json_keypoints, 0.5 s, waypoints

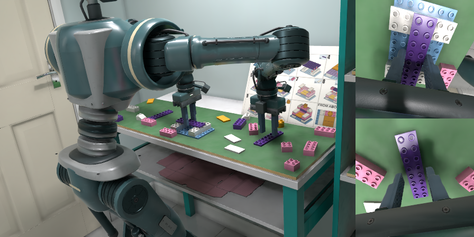R 426 -300 44, 0 -1 -100, -9 -100 1, 38. L 353 -3 56, 1 1 -100, -100 1 -1, 31. Base. Camera -535 -880 531, 64 68 -35, 69 -71 -12
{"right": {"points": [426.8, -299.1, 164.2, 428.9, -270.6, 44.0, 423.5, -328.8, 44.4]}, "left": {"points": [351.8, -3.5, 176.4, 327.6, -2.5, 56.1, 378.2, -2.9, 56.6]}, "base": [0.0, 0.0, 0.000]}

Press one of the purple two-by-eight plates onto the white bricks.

{"right": {"points": [426.7, -299.2, 164.1, 428.9, -270.7, 43.9, 423.5, -328.9, 44.2]}, "left": {"points": [351.5, -3.9, 156.7, 342.7, -2.9, 36.6, 362.7, -3.1, 36.8]}, "base": [0.1, -0.1, 0.000]}
